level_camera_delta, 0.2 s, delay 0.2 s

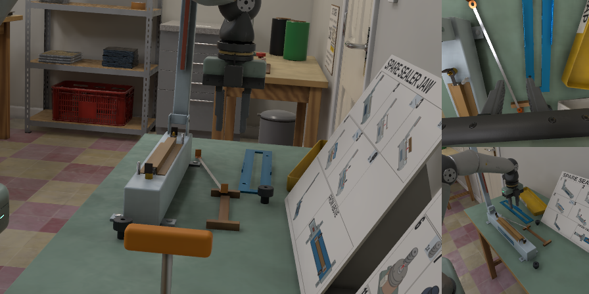R 37 254 1243, 1 100 0, 100 -1 -8, 32. Base. Camera 360, 2 23 97, 100 -7 0

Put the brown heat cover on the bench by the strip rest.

R430466410500500501500 B500500500
